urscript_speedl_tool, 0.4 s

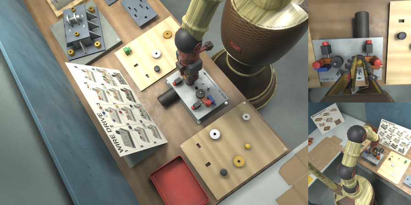R 5 910 401, 0 100 0, -55 0 83, 16. Camera 1007, -15 94 31, 99 15 0

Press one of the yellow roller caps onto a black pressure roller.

speedl(in_tool([-0.001, 0.001, 0.025, 0.00, 0.00, 0.00]), a=5)
rq_move(238)
